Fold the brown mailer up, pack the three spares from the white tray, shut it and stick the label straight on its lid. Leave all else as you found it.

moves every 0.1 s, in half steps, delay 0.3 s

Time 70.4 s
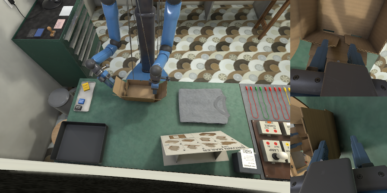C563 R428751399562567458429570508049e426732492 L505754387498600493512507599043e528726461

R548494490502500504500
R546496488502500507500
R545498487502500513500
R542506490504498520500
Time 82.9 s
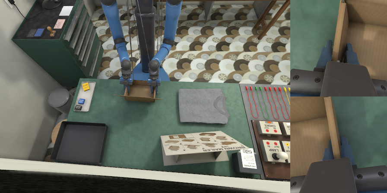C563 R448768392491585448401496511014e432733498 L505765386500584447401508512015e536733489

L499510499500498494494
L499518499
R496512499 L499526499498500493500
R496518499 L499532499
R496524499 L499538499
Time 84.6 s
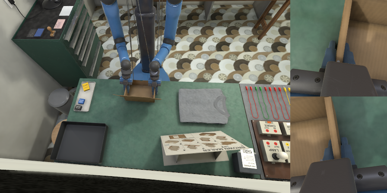C563 R448768392491585448401497511014e433733498 L505768386500584446401507511015e536733489

R496538499
hold
L497536497
hold
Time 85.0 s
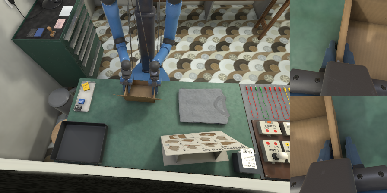C563 R448769393490586450401495511039e433733497 L505768386500585447401507512023e536733488

hold
R497530494 L494530495
R498516490496502502500 L494516492497500503500
R501498487497502500500 L494498489500498506500
R502478486499502499500 L497478489502498507500
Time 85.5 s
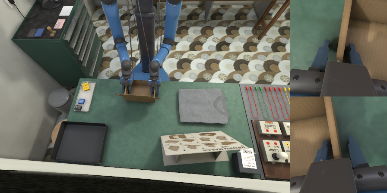C563 R448769393490586450401494511039e433733497 L505768387502585447401509512039e536733488

R502456491504500496500 L497454494506500508500
R505438507511500491500 L500438508513500507500
R502430518514500491500 L505428518516498504500
R498424523513500495500 L508424521514500502500
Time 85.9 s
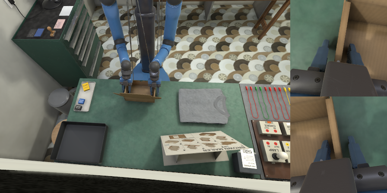C563 R448766391491587452401496511040e433733494 L504765385498587450401504511040e535733486

R478430524504498498500 L525430520506502503500
R446442523493496499500 L557444518493502502500
R420456527482494499500 L583456517483504504500
R409464528475492501500 L595466515476506505500
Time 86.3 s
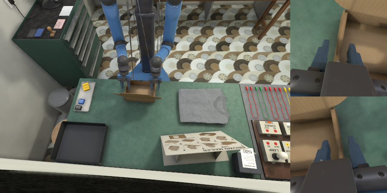C563 R446748395496591459401500510040e434732489 L507747389495591458401500512040e533732480

R405470526472492501500 L598470512472506504500
R403474525472492501500 L599472510472506504500
R403474522473492502500 L601474509472506504500
R403474522473492502500 L599476507472504504500
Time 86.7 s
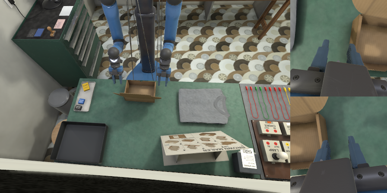C563 R430740400499584446400502505040e431733501 L524740392490584447401498515040e538733492

R403474522472492501500 L598476509472504504500
R402474524472492501500 L599474510473506505500
R402474524472492501500 L599474510473506505500
R403474522472492501500 L601474509472504504500
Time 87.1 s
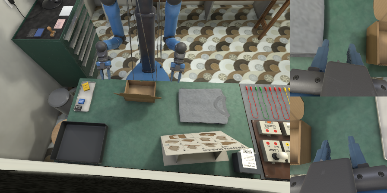C563 R406733406503569428400502497040e434733510 L548733395484569429402499521040e536733502

R424480517479494502500 L578480507479502502500
R465490508490498502500 L535492503
R493498502 L507500498497500500500
hold
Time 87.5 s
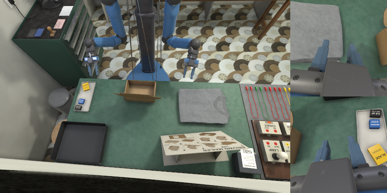C563 R388728411508555417400500491040e435733507 L567728397479554419403500524040e535733499

hold
hold
hold
R500500503
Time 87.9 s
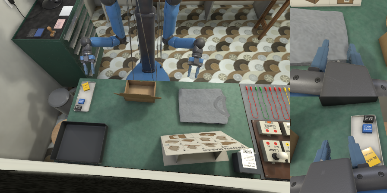C563 R385727411508553415400500491040e435733507 L570727397479552417403500525040e535733499

hold
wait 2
B496501498
B485505495
B473510491
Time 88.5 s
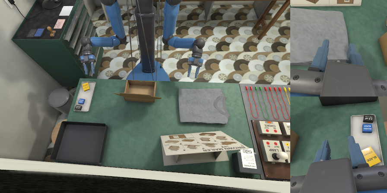C563 R385727411508553415400500491040e435733507 L570727397479552417403500525040e535733499

B468511489
B473509491
L502498504
hold
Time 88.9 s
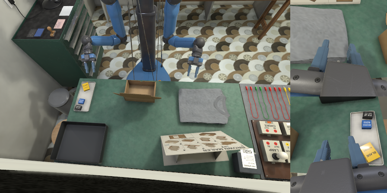C563 R386728420506553416400500493040e439733517 L570728402477553418404500527040e539733507

hold
hold
R502498504
hold
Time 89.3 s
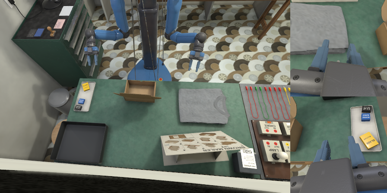C563 R388727428505553415400499494040e440733521 L572727408476552418404500528040e540733510

hold
hold
hold
hold
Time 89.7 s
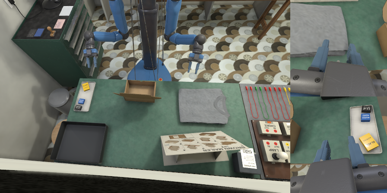C563 R388727428505553415400500494040e440733521 L572727407476552418404500528040e540733510

R476514464514506499521
R452526431528510499500
R441530416534512499500
R439534413535514497500
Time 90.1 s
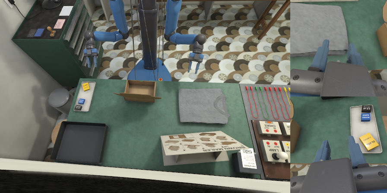C563 R387728426505554416400500495040e437733518 L571727406476552418404500528040e540733510

R439534413535514497500
R443532417534514499500
R446530420533514500500
R447534421531512499500
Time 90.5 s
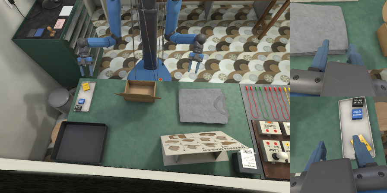C563 R374735407499573432400502504061e419729497 L571727407476552418404500528040e540733510

R456544430523510499500
R468554440516506501500
R481562453508504500500
R490560464
